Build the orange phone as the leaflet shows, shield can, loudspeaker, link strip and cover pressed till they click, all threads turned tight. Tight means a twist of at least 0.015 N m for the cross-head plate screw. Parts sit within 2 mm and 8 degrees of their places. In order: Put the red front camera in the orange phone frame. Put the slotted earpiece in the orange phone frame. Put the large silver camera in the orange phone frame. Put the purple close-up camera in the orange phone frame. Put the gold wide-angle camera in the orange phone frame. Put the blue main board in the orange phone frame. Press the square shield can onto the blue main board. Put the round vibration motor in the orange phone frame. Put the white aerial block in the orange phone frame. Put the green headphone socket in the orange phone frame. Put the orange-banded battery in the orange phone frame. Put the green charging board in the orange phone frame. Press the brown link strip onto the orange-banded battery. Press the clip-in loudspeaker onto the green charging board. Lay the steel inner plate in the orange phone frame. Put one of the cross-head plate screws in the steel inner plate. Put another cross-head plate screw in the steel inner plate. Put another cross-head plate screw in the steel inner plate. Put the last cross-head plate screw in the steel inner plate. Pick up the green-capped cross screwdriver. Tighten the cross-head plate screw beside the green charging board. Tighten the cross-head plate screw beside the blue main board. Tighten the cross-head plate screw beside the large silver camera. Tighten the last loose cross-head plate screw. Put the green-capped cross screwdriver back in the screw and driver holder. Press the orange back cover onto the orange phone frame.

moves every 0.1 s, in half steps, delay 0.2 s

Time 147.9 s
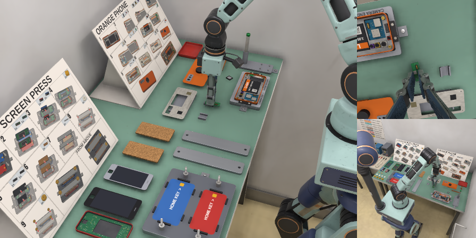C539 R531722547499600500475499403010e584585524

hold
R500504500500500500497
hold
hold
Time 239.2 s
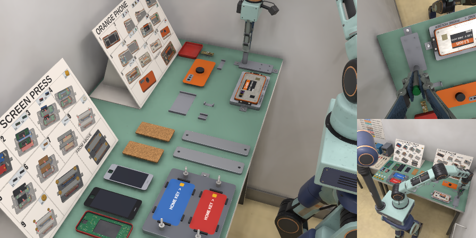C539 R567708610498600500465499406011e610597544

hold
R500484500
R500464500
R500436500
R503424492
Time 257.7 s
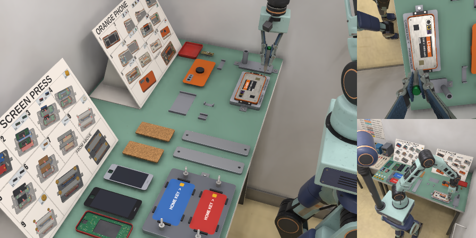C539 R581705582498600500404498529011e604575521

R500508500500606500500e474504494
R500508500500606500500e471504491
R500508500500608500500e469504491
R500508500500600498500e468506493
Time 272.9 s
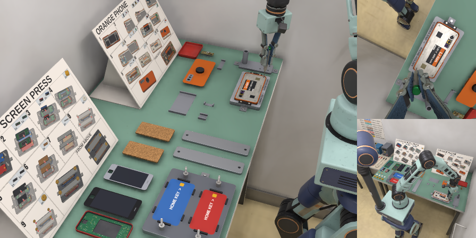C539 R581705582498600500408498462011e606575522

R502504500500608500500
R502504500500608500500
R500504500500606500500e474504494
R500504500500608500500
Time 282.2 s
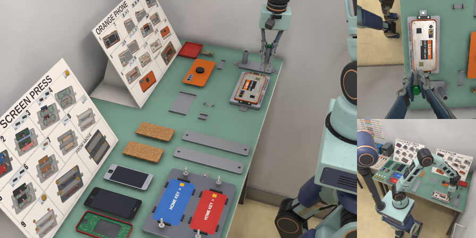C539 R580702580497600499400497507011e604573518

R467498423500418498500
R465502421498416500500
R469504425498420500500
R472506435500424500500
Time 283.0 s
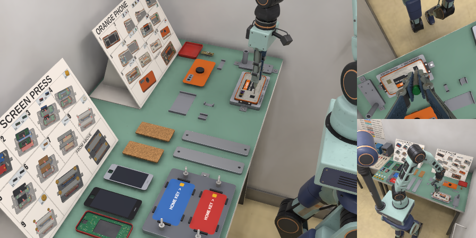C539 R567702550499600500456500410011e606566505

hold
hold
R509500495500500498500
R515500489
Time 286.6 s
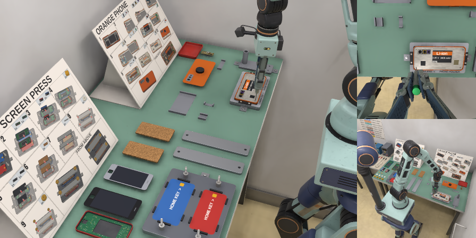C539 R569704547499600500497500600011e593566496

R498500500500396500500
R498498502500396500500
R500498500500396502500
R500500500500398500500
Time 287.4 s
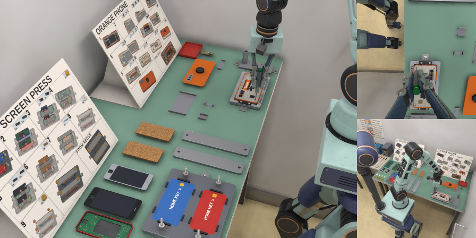C539 R569704547499600500400499495011e600565501

R498500500500394500500
R500498500500394500500
R500500500500402500500
R500506500500440500500
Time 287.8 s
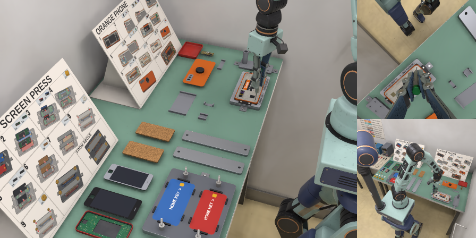C539 R568704547499600500434499425011e604565503

R500512500500486500500
R500510500500542500500
R500506500500586500500
R500506500500604500500
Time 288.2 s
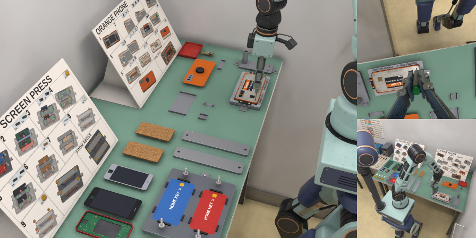C539 R568704547499600500474500404011e606566505

R500506500500606500500
R500508500500606500500
R500508500500606500500
R500508500500608500500
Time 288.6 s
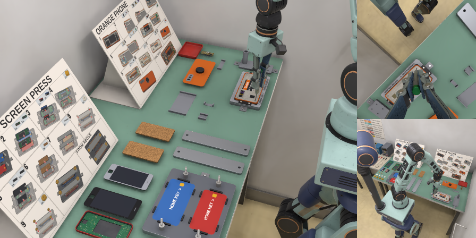C539 R569705547499600500417499444011e602566503

R500508500500608500500e487502493
R500508500502606500500e486502495
R500508500502608500500
R500508502500610500500
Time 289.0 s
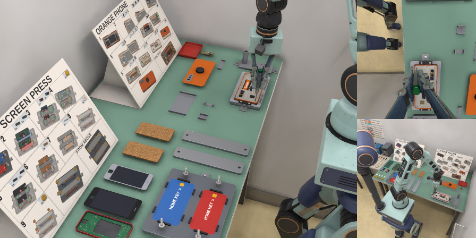C539 R569705547499600499402500519011e598566501

R500508502500608500500
R500508500502608500500
R500508500502608500500
R502510502502606500500
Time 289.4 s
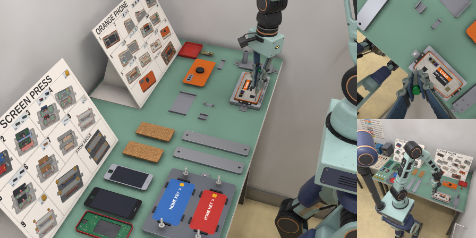C539 R569705547499600499445501584011e595566499

R500510502500600498500
R500510502500562498500
R502510502502524498500
hold
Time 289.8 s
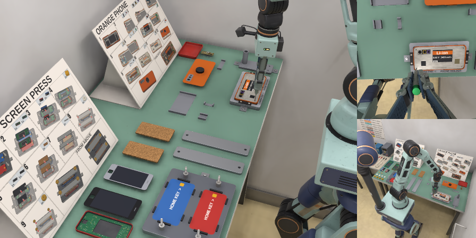C539 R569705546498600499520501598011e591566496

hold
R502500502
R502494502500494498500
R500492502500458500500
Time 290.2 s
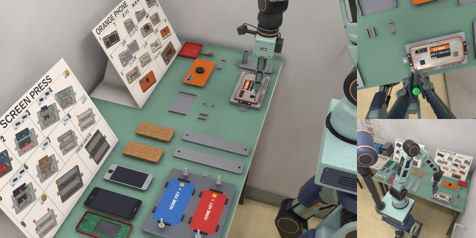C539 R569705546498600500529501596011e590566495

R500494502500418500500
R500498500500400500500
R498500500500394500500
R500500500500396500500
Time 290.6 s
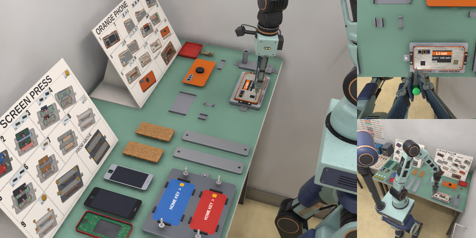C539 R569704547499600500498500600011e592566496

R500498500500396500500
R498500500500398500500
R498500500500396500500
R500500502500396500500e523500514
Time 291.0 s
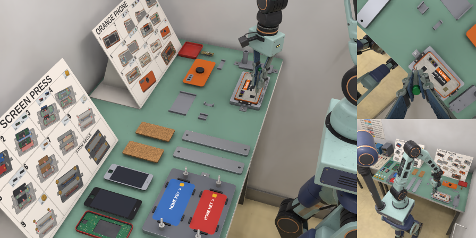C539 R569704547499600500427500568011e596565498

R500498500500394500500
R500498500500394500500
R498500500500396500500
R500500500500394500500
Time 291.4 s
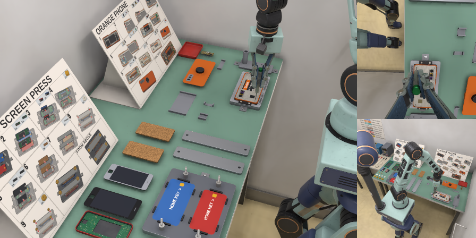C539 R569703547499600500400499494011e600565500

R500500500500394500500
R498500500500398500500
R498500500500402500500
R500506500500440500500
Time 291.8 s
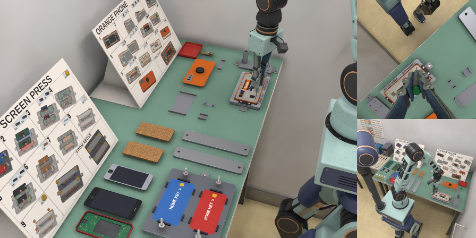C539 R568703547499600500434499425011e603565502

R502512500500488500500
R500510500500540500500
R500504500500584500500
R500502500500602500500
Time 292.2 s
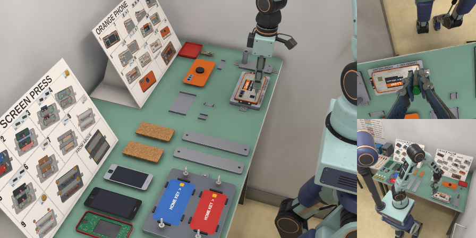C539 R568704547499600500473500404011e605566504

R500504500500606500500
R500504500500606500500
R500504500500608500500
R500504500500608500500
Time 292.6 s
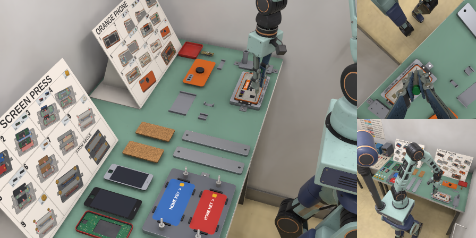C539 R569705547499600500418499443011e601566502

R500504500500606500500
R500504500500606500500e489500493
R500504500502606500500
R500504500502608502500
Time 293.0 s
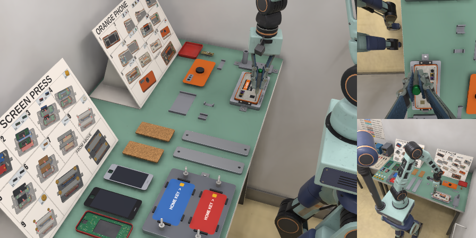C539 R569705547499600500401500510011e597566500

R500504502500608500500
R500504502500606500500
R500506502500606500500
R502506500502606500500
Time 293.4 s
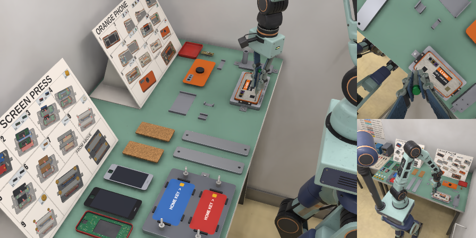C539 R569705547499600499446500584011e594566498

R500504500500598498500
R500498500500562498500
R500494500502516498500
R502492500502460500500
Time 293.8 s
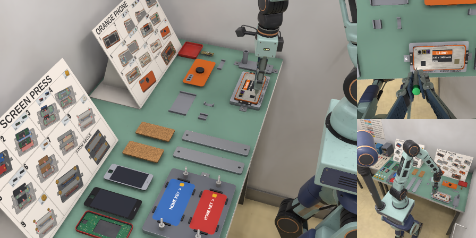C539 R569705546498600499520501598011e590566495

R500496502500416500500
R500498502500398500500
R498500500500396500500
R500500500500396500500
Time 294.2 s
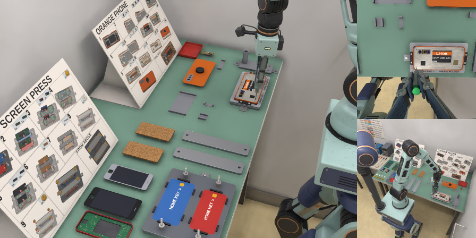C539 R569704547499600500497500600011e591566495

R500498502500398500500
R498498502500396500500
R498500500500394500500
R500500500500394500500
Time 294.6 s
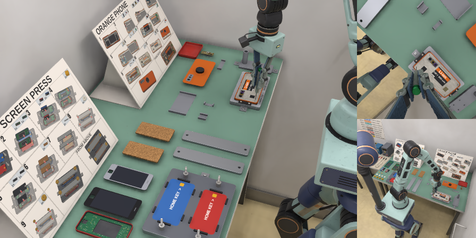C539 R569704547499600500427499568011e595565497

R500498500500396500500e521498514
R500498500500398500500
R500500500500396500500
R498500500500394500500
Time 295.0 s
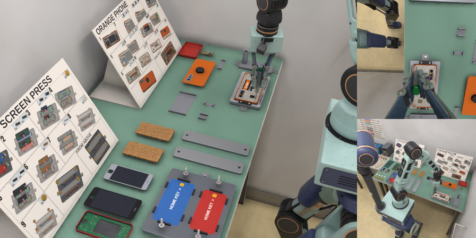C539 R569703547499600500400499494011e599565500

R498500500500396500500
R500500500500398500500
R500500498500402500500
R500506498500440500500
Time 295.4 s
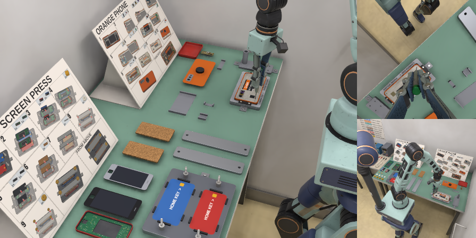C539 R568703547499600500434499425011e602565502

R500512500500486500500
R500510500500542500500
R500504500500584500500
R500502500500600500500
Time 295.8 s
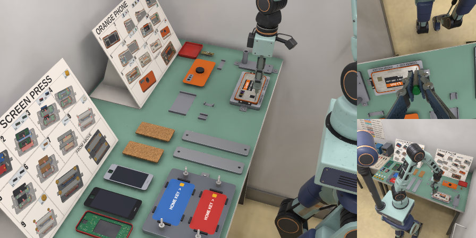C539 R568704547499600500473499404011e604566504

R500502500500606500500
R500504500500606500500
R502502500500604500500
R502502500500602500500
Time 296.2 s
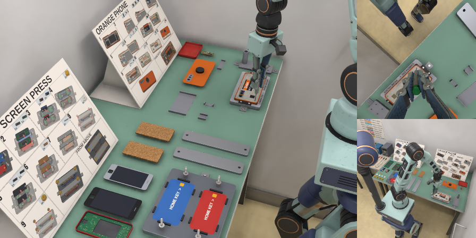C539 R568705547499600500417499444011e600566502

R502502500500606500500
R500502500500606500500e487502493
R500504500500606500500
R500504500500604500500
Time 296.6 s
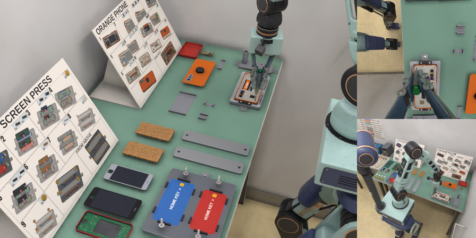C539 R569705547499600500402499520011e596566499

R500504500500604500500
R500504500500604500500
R500504500500604500500
R500504500500604500500
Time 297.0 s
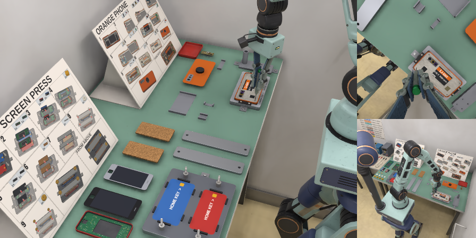C539 R569705547499600500438499579011e593566497

R500504500500598500500
R500504500500562500500
hold
hold
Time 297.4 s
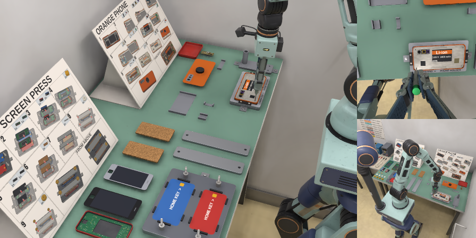C539 R569705547499600500521500598011e588567494

hold
R500496502
R500492502500492500500
R500492500500456500500
